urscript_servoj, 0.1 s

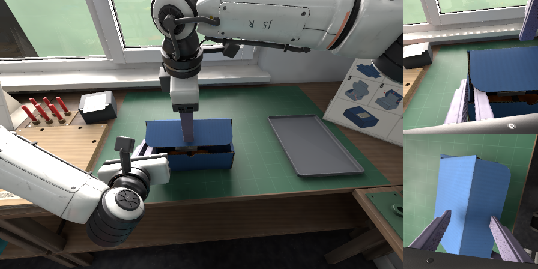R joints 108 11 -93 85 -86 88 -16, 509 0 936, 23 0 -97, -97 0 -23, 80. L joints 103 23 -128 133 -164 95 131, 505 112 870, 92 2 -39, 5 -100 5, 12. Torso joints 256. Base. Head -5 43. Camera 152 -7 1230, 72 -6 -69, -8 -100 0
servoj([1.8766, 0.1924, -1.6296, 1.4755, -1.4981, 1.5346, -0.2867]) # right
rq_move(96) # right
servoj([1.7986, 0.4030, -2.2400, 2.3258, -2.8609, 1.6518, 2.2866]) # left
rq_move(232) # left
set_torso([0.256])
set_base([0.000, 0.000, 0.0000])
set_head([-0.0811, 0.7584])

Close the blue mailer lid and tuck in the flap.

servoj([1.8727, 0.1921, -1.6353, 1.4803, -1.5089, 1.5245, -0.2817]) # right
servoj([1.8040, 0.4008, -2.2023, 2.4222, -2.8207, 1.7444, 2.2923]) # left
rq_move(242) # left
set_base([0.000, 0.000, 0.0001])
